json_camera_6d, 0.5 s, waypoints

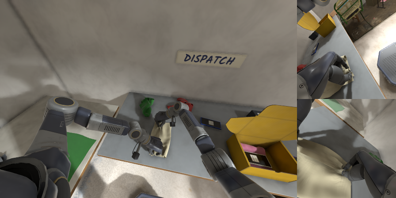R 79 192 782, 1 74 67, -95 -21 24, 0, tips 15 37 125, 17 52 126, 7 45 63, -10 43 56, -22 42 51. L 37 324 636, -2 74 67, -99 -10 9, 6, tips 15 -31 124, 16 -61 125, 6 -43 73, -9 -41 64, -21 -40 58. Base. Head 10 42. Camera 684, 0 -74 -67
{"right": {"position": [0.079, 0.192, 0.782], "rotation": [-0.318, 0.639, -0.701, -0.948, -0.209, 0.240], "gripper": 0.000, "thumb": [0.015, 0.037, 0.125], "index": [0.017, 0.052, 0.126], "middle": [0.007, 0.045, 0.063], "ring": [-0.010, 0.043, 0.056], "little": [-0.022, 0.042, 0.051]}, "left": {"position": [0.037, 0.324, 0.636], "rotation": [-0.134, 0.666, -0.734, -0.991, -0.104, 0.087], "gripper": 0.006, "thumb": [0.015, -0.031, 0.124], "index": [0.016, -0.061, 0.125], "middle": [0.006, -0.043, 0.073], "ring": [-0.009, -0.041, 0.064], "little": [-0.021, -0.040, 0.058]}, "base": [0.000, 0.000, 0.000], "head": [0.175, 0.735]}

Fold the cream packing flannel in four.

{"right": {"position": [0.077, 0.193, 0.783], "rotation": [-0.318, 0.638, -0.701, -0.948, -0.209, 0.240], "gripper": 0.011, "thumb": [0.015, 0.024, 0.124], "index": [0.015, 0.071, 0.126], "middle": [0.007, 0.043, 0.070], "ring": [-0.010, 0.040, 0.064], "little": [-0.021, 0.039, 0.058]}, "left": {"position": [0.036, 0.325, 0.638], "rotation": [-0.134, 0.665, -0.735, -0.991, -0.105, 0.086], "gripper": 0.025, "thumb": [0.015, -0.017, 0.124], "index": [0.015, -0.077, 0.126], "middle": [0.006, -0.043, 0.074], "ring": [-0.010, -0.040, 0.065], "little": [-0.021, -0.040, 0.059]}, "base": [0.000, 0.000, 0.000], "head": [0.175, 0.735]}
